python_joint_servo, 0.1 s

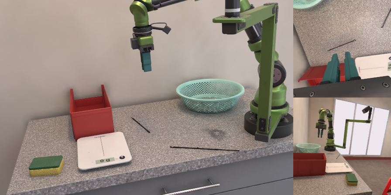R joints -18 21 7 81 -35 95 -49, 411 159 243, 1 -7 -100, -71 70 -5, 16. Camera -221 1122 540, 52 -78 -34, -84 -53 -7
arm.servo_j([-0.316, 0.364, 0.116, 1.413, -0.609, 1.666, -0.853])
arm.gripper.move(0.016)

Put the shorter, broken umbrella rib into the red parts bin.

arm.servo_j([-0.307, 0.378, 0.142, 1.453, -0.606, 1.593, -0.962])
